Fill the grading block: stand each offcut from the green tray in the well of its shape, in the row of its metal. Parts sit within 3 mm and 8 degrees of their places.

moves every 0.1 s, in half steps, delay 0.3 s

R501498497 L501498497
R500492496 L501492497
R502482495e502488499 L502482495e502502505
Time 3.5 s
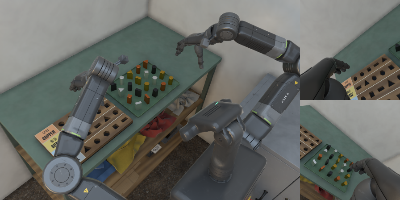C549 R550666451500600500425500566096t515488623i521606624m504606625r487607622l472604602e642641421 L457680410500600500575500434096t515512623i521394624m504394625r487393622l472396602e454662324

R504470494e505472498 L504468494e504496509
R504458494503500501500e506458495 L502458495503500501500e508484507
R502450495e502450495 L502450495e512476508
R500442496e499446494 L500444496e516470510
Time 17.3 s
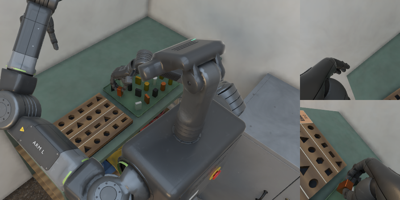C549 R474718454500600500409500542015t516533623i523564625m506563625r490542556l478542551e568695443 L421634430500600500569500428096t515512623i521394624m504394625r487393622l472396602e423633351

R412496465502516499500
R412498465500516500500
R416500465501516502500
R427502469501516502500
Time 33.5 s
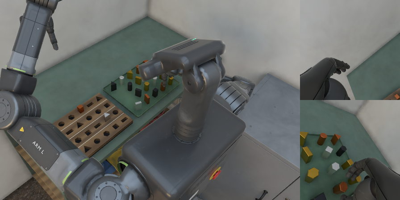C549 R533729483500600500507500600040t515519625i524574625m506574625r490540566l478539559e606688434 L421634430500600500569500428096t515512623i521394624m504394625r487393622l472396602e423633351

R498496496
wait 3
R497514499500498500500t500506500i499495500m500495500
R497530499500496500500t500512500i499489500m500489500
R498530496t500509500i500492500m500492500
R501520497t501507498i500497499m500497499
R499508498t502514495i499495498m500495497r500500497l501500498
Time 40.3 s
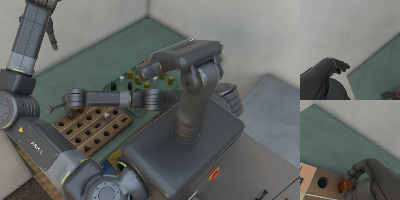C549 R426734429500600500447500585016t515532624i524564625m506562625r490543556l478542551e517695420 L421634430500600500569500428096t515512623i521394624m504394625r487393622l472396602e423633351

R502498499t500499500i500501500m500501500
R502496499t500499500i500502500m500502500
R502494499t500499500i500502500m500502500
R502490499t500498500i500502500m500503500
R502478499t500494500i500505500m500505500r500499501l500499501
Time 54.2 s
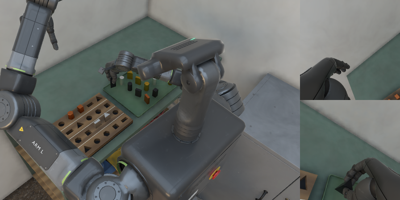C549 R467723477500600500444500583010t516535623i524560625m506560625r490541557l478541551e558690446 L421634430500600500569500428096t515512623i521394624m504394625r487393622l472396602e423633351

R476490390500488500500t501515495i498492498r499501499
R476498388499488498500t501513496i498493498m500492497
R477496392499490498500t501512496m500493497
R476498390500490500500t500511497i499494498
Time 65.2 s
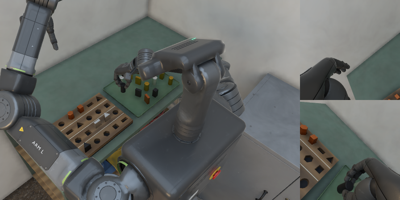C549 R480717456500600500414500550016t515530624i524561625m506562625r490542556l478542551e579680450 L421634430500600500569500428096t515512623i521394624m504394625r487393622l472396602e423633351

R462498401500492500500
R463498403500492500500
R463498403500494500500
R464496400500494500500
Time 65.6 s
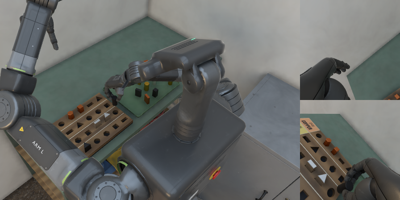C549 R472717435500600500410500544016t515530624i524561625m507562625r490542556l478542551e568686448 L421634430500600500569500428096t515512623i521394624m504394625r487393622l472396602e423633351

R464498400
R463500403500496500500e422520469
R469504417500496500500e434514471
R475506435500496500500
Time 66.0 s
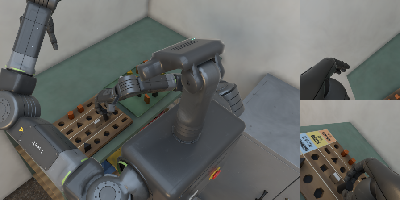C549 R465717417500600500409500540016t515530624i524561625m507562625r490542556l478542551e556691445 L421634430500600500569500428096t515512623i521394624m504394625r487393622l472396602e423633351

R484508455
R491506471
R499502487
hold
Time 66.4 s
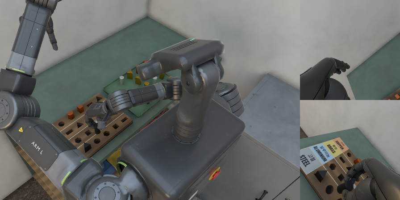C549 R459719400500600500408500538016t515530624i524561625m507562625r490542556l478542551e542695438 L421634430500600500569500428096t515512623i521394624m504394625r487393622l472396602e423633351

R502498499
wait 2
Rt502513496i498494498r500501500
hold
R503498501
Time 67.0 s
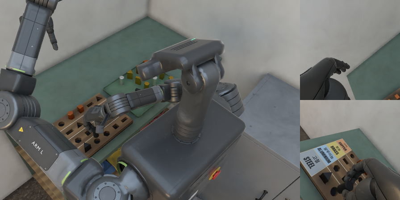C549 R458720398500600500408500538016t515530624i524561625m507562625r490542556l478542551e540696436 L421634430500600500569500428096t515512623i521394624m504394625r487393622l472396602e423633351

hold
hold
hold
R501516497
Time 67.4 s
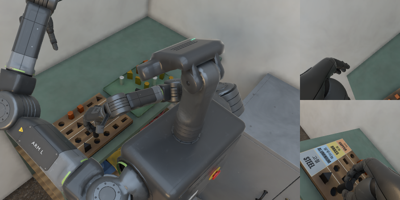C549 R458720398500600500408500538016t516530624i524561625m507562625r490543556l478542551e540696436 L421634430500600500569500428096t515512623i521394624m504394625r487393622l472396602e423633351

R501534497t501514496
R503540497
R502536499
R502530499
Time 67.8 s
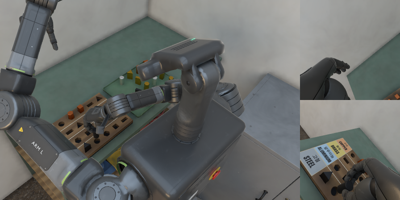C549 R458724398500600500408500538016t516530624i524561625m507562625r490543556l478542551e542698435 L421634430500600500569500428096t515512623i521394624m504394625r487393622l472396602e423633351

R501522497
R501518497
R501514497
R502510499
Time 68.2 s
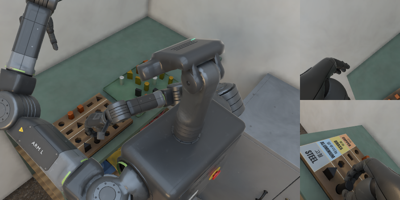C549 R459731398500600500408500538016t516530624i524561625m507562625r490543556l478542551e544700434 L421634430500600500569500428096t515512623i521394624m504394625r487393622l472396602e423633351

R502504499
hold
hold
R501500497t501511497i499495499m500495498
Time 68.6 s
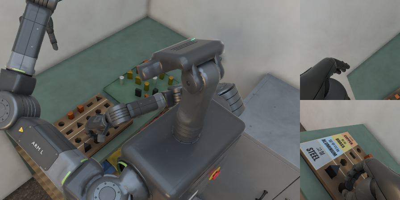C549 R458734398500600500408500538016t516530624i524561625m507562625r490543556l478542551e545701433 L421634430500600500569500428096t515512623i521394624m504394625r487393622l472396602e423633351

Rt500504499i500498499m500498499
Rt500499500i500501500m500501500
R502496499t500499500m500501500
R500494500t500498500i500502500m500502500
R500490500t500498500i500502500m500502500
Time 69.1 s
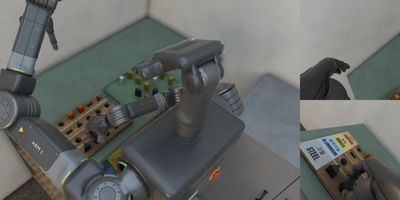C549 R458734398500600500408500538018t516530624i524561625m507563625r490543556l478542551e545701433 L421634430500600500569500428096t515512623i521394624m504394625r487393622l472396602e423633351

R501478497t500494500i500507500m500506500r500499501l500499501e491488509
R503466501t500491500i500510500m500509500r500500503
R506456524500508500500t500494500r500498505l501498505
R513456547500516500500r500499503l501499504
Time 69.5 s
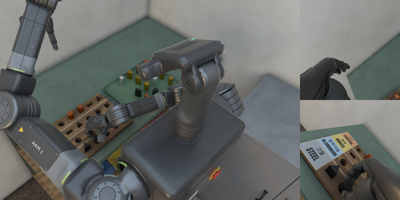C549 R458733398500600500408500538023t516527624i524564625m507565625r490543556l478542551e545700434 L421634430500600500569500428096t515512623i521394624m504394625r487393622l472396602e423633351

R519468575500518500500r500497504l501498503
R523486595500518500500r500498504l501499503
R527496604500518500500
R528498606500518500500r500500502l500500502
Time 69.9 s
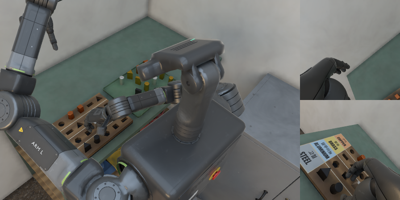C549 R460725405500600500411500545039t515520624i524573625m507574625r490541561l479540555e547697438 L421634430500600500569500428096t515512623i521394624m504394625r487393622l472396602e423633351

R525498603500514500500r500500502e550472528
R524498601500512500500r500501501l500500501
R525498603502510499500r500501501
R524498601502508499500l500501501
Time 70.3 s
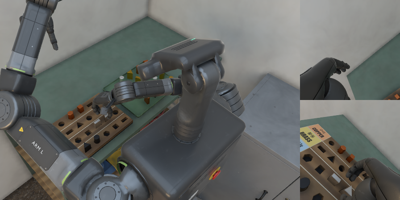C549 R465724427500600500417500556039t515520624i524574625m507574625r490540565l479538558e558692444 L421634430500600500569500428096t515512623i521394624m504394625r487393622l472396602e423633351

R525496603500508500500
R525498603500508500500
R524498601501506502500
R524498601503506501500
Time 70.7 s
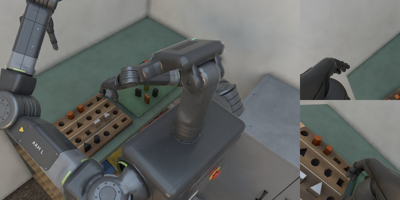C549 R470724450501600500421501561039t515520624i524574625m507574625r490540566l479539559e567687448 L421634430500600500569500428096t515512623i521394624m504394625r487393622l472396602e423633351

R525502603502506499500e516476510
R522506598500504500500
R521510585500504500500
R515516563
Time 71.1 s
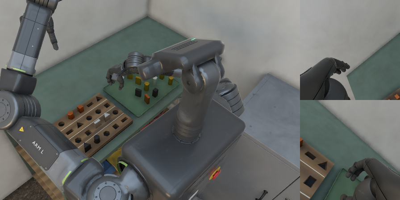C549 R474724469500600500424500565039t515520624i524574625m507574625r490540566l479539560e571684450 L421634430500600500569500428096t515512623i521394624m504394625r487393622l472396602e423633351

R509518540503502501500
R504514518
R502508505
hold
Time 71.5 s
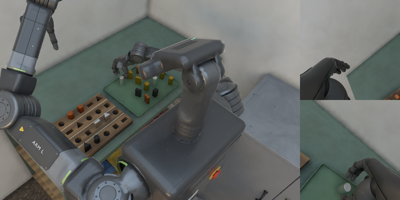C549 R478727488501600499425501567039t515520624i524574625m507574625r490540566l479539560e572681451 L421634430500600500569500428096t515512623i521394624m504394625r487393622l472396602e423633351

hold
hold
hold
hold
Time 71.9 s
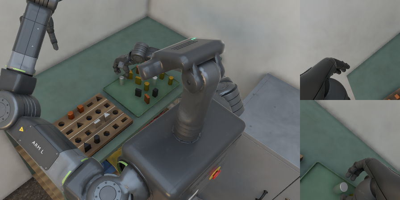C549 R479729491500600500426500567039t515520624i524574625m507574625r490540566l479539560e572681451 L421634430500600500569500428096t515512623i521394624m504394625r487393622l472396602e423633351

R498496495
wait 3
R499512498t500505500i500495500m500494500
R498528496t500511500i500489500m500489500
R500530496t499511500i500489500m500489500
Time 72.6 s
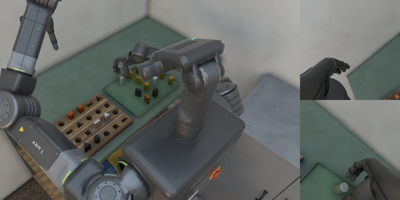C549 R478729491500600500426500567039t515520624i524574625m507574625r490540566l479539560e572681451 L421634430500600500569500428096t515512623i521394624m504394625r487393622l472396602e423633351

R501520497t500505499i499497499m500498499
Rt500498500i500498500m500499500
Rt500505499i499497500m500496499
R499498498t501515496i499491498m499491497r500500497l500500498
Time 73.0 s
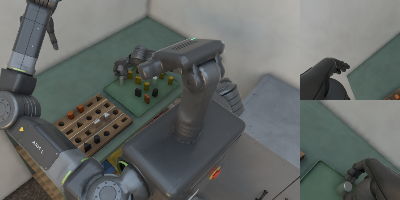C549 R478734490500600500426500567019t515529624i524563625m507564625r490540566l479539560e572684450 L421634430500600500569500428096t515512623i521394624m504394625r487393622l472396602e423633351

Rt502524492i498488496m499488495l501500497
Rr500500497
R501496497r500500497l501501497
R501494497t502520493
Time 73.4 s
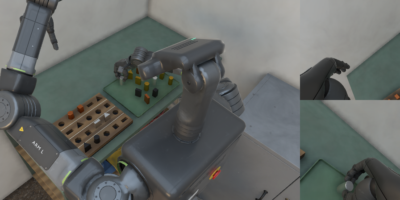C549 R478735490500600500426500567017t515530624i523562625m506563625r490541565l479539559e571684450 L421634430500600500569500428096t515512623i521394624m504394625r487393622l472396602e423633351

R501488497t502519494r500500497l500500498
R499472498t501518494i499491497m500490496r500500497l500500498
R500456496t501517494l500500498
R500434489t501516495i499492498m500491497r499501497l500501498
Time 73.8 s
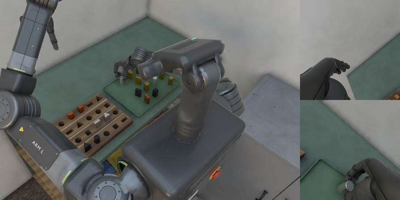C549 R478735490500600500426500567016t515531624i523561625m506562625r490540561l479540555e571684450 L421634430500600500569500428096t515512623i521394624m504394625r487393622l472396602e423633351

R499422478t501515495i498493498l500501498
R495434450m499492497
R492456420t501513496r500501499l500501499e506490504
R492480405i499494498
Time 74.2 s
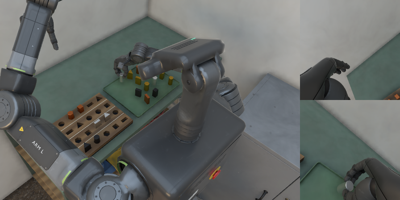C549 R478725489500600500426500567016t515531624i524561625m507563625r490541558l479541552e573680451 L421634430500600500569500428096t515512623i521394624m504394625r487393622l472396602e423633351

R493492402r500502499
R491500399
R490498401
R491500399
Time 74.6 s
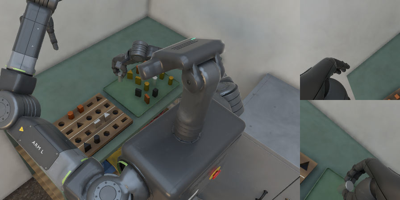C549 R477717473500600501426499567016t515531624i523561625m506562625r490542556l478542551e574680451 L421634430500600500569500428096t515512623i521394624m504394625r487393622l472396602e423633351

R491500403
R493504413
R494506428
R497508451
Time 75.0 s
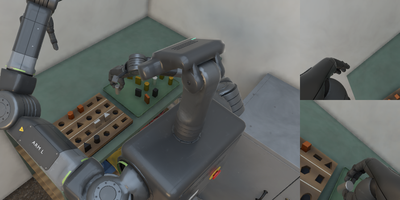C549 R475718452500600501426499567016t515531624i524561625m506562625r490543556l478542551e570685449 L421634430500600500569500428096t515512623i521394624m504394625r487393622l472396602e423633351

R498506470e488504499
R500504485t500513496i499493498
R499500494
hold
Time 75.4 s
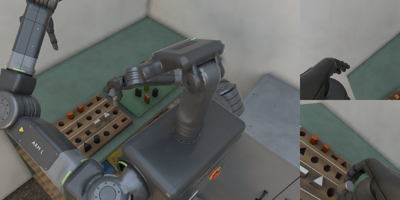C549 R475719440500600501426500567016t515531624i524561625m506562625r490543556l478542551e567688447 L421634430500600500569500428096t515512623i521394624m504394625r487393622l472396602e423633351

hold
R499516498
R499536498
R499542498
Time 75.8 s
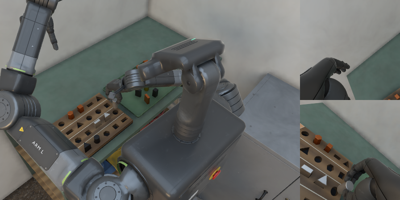C549 R474720438500600500426500567016t515531624i524561625m506562625r490543556l478542551e566688447 L421634430500600500569500428096t515512623i521394624m504394625r487393622l472396602e423633351

R501536497
R501530497t500512497i499494498
R501524497
R499518498
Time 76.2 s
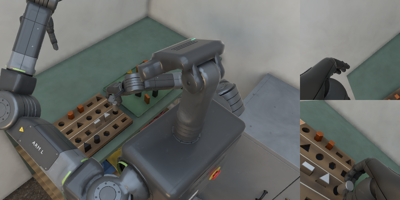C549 R474726438500600500426500567016t515531624i524561625m506562625r490543556l478542551e567690446 L421634430500600500569500428096t515512623i521394624m504394625r487393622l472396602e423633351

R501516497
R501510497i499495498m501493497
R499504498
R499500498t500512497
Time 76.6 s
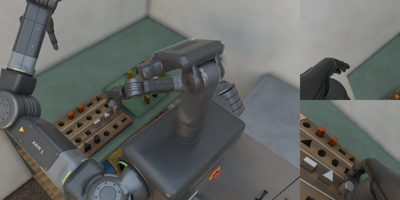C549 R474732438500600500426500567016t515530624i524561625m506562625r490543556l478542551e568692444 L421634430500600500569500428096t515512623i521394624m504394625r487393622l472396602e423633351

hold
R501498497
hold
hold
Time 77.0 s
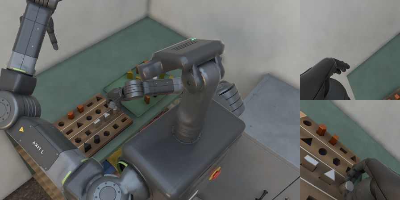C549 R474734438500600500426500567016t514530624i524560625m507562625r490543556l478542551e569693444 L421634430500600500569500428096t515512623i521394624m504394625r487393622l472396602e423633351

hold
R501498497t500506499i499498500m500497499
R499500498t500500499i500499500m500499500
Rt500499500i500501500m500501500
R501496497t500499500i500502500m500502500
R501494497t500499500i500503500m500502500
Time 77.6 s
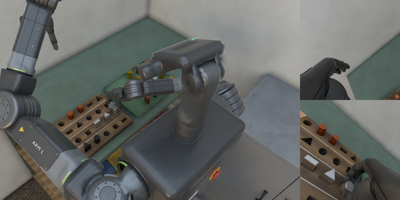C549 R474734438500600500426500567017t514530624i524560625m507562625r490543556l478542551e569693444 L421634430500600500569500428096t515512623i521394624m504394625r487393622l472396602e423633351

R501490497t500498500i500503500m500503500
R501478497t501492500i500509500m500508500r500498504l501498502
R503464501500502500500i500510500m500509500r500499503l500499503
R514456516500512500500r500498507l500498506
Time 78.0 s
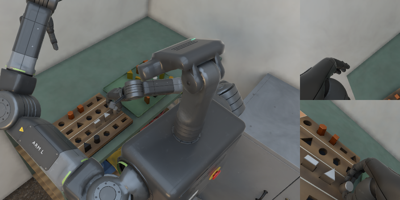C549 R474734438500600500426500567022t514527624i524563625m507565625r490543556l478542551e569693444 L421634430500600500569500428096t515512623i521394624m504394625r487393622l472396602e423633351

R529456531500524500500m499503500r500499505l500499504
R543468546500532500500r500500504l500500502e523480512
R549484555500536500500r500500502l501500502e530482508
R553494559500540500500r500500502e533488505
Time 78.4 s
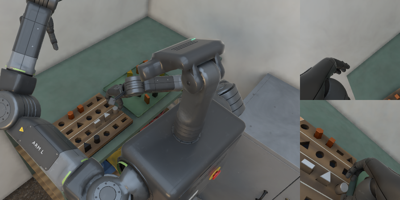C549 R476727441500600500430500571039t515520624i524573625m507574625r490541562l478540556e569691446 L421634430500600500569500428096t515512623i521394624m504394625r487393622l472396602e423633351

R554498561500542500500l500500502e531490501
R553500559499540498500r500500501l500500501
R553498559500540500500
R552498557502540499500
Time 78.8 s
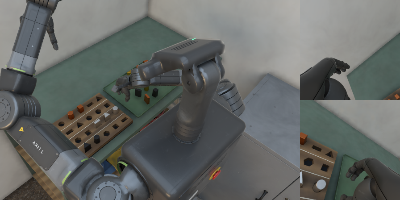C549 R485724451500600500448500586040t515520624i524574625m506574626r490541565l479539558e575688447 L421634430500600500569500428096t515512623i521394624m504394625r487393622l472396602e423633351

R551498558502540499500
R551502558500538500500
R551506558500536500500
R548512553501530497500e518490501
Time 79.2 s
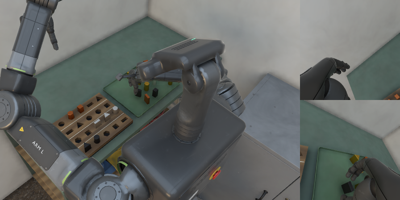C549 R496724465500600500476500597040t515519624i524574625m506574626r490541566l478539559e581686447 L421634430500600500569500428096t515512623i521394624m504394625r487393622l472396602e423633351

R540516544501524497500e513492501
R528516529500518500500
R516516515500512500500
R506508504
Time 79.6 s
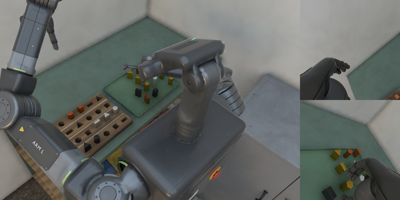C549 R507726477500600499501501600040t515519624i524574625m506574626r490541566l478539559e585685447 L421634430500600500569500428096t515512623i521394624m504394625r487393622l472396602e423633351

hold
hold
R501514497t500503500i500498500m500497500
R501528497502502499500t500508500i500492500m500491500
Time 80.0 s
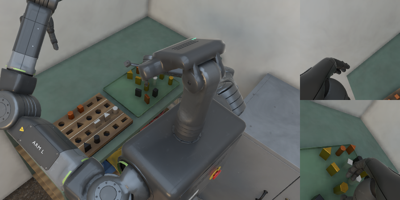C549 R511729482500600499511501599040t515519624i524574625m506574626r490541566l478539559e587685446 L421634430500600500569500428096t515512623i521394624m504394625r487393622l472396602e423633351

R501530497t500512500i500489500m500488500
R498520496t500503499i499499500m500498499
R499508498501500502500t501511497i499495499m500495498r500500498l501500499
Rt502519494i499492497m500492496r500500497l501500497
